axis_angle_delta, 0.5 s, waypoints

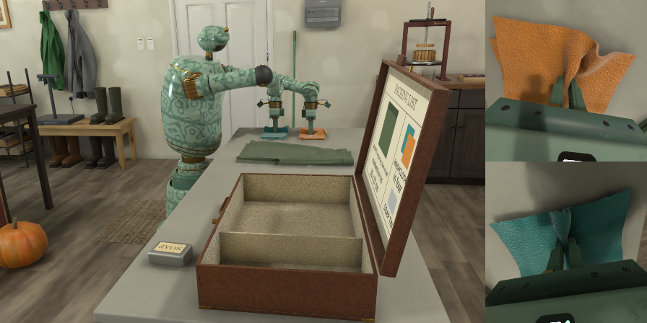R 442 13 19, -1 0 -100, 3 100 0, 11. L 624 -15 19, 1 1 -100, -1 -100 -1, 11. Base. Camera 633 -2091 546, -16 94 -31, 99 16 -4

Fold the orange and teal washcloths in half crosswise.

right position: 0.0 0.0 2.4; gripper: 0.2
left position: 0.1 0.0 2.3; rotation: -0.26 0.96 0.01 0.6; gripper: 0.6
base: 0.0 0.0 0.0
